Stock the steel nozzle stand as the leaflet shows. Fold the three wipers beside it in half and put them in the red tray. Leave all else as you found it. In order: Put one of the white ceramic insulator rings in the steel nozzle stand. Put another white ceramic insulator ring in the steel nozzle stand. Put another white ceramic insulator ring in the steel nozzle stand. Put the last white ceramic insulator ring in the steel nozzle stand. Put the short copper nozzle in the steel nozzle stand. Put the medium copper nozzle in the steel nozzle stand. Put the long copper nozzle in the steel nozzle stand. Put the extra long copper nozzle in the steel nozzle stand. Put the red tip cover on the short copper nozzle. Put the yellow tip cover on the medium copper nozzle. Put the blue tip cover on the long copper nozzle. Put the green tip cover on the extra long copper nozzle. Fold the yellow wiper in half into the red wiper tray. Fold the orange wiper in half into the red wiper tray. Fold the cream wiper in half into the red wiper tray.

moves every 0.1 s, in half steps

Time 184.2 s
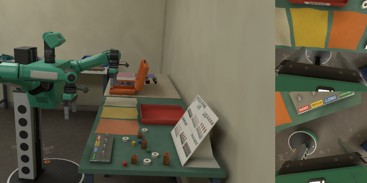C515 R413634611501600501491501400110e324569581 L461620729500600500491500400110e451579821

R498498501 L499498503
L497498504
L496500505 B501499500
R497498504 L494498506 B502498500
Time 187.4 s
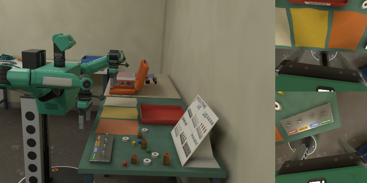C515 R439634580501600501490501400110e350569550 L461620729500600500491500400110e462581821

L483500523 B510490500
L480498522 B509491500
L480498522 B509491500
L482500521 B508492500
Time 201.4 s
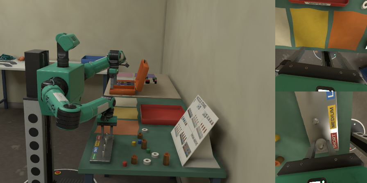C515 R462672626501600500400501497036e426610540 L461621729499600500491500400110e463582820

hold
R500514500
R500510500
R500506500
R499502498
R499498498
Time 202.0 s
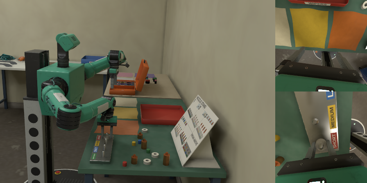C515 R462672626500600500400500497036e426610540 L462621729499600500491500400110e463582820

R499494498
R498494501
hold
hold
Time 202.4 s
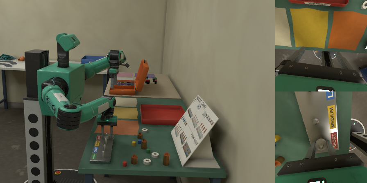C515 R462672626500600500400500498036e426610540 L462620729499600500491500400110e463582820

hold
R498502501
R498506501
R499508498
R499510498
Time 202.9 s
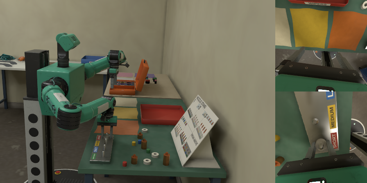C515 R462672626500600500400500498036e426610540 L462620729499600500491500400110e463582820

R499516498
R499522498
R499526498
R499528498
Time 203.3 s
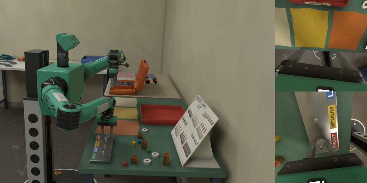C515 R462672626501600500400501497036e426610540 L461620729500600500491500400110e463582820

hold
hold
R499526498
R499522498
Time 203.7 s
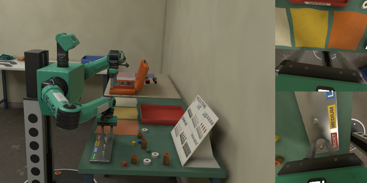C515 R462672626501600500400501497036e426610540 L461621729500600500491500400110e463582820

R499516498
R497512499
R497506499
R497500499
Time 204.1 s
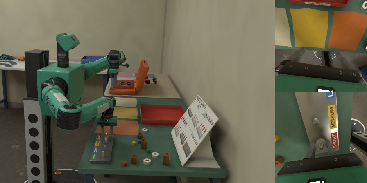C515 R462672626501600500400501498036e426610540 L462621729499600500491500400110e463582820

R497496499
R497494499
R498494501
hold
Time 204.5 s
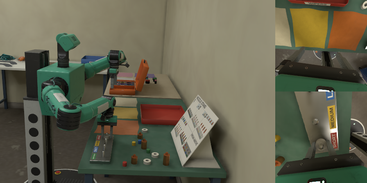C515 R462672626500600500400500498036e426610540 L462620729499600500491500400110e463582820

hold
hold
R498502501
R498504501500500500516
hold
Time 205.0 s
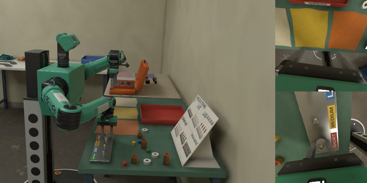C515 R462672626500600500400500498036e426610540 L462620729499600500491500400110e463582820

hold
hold
hold
hold
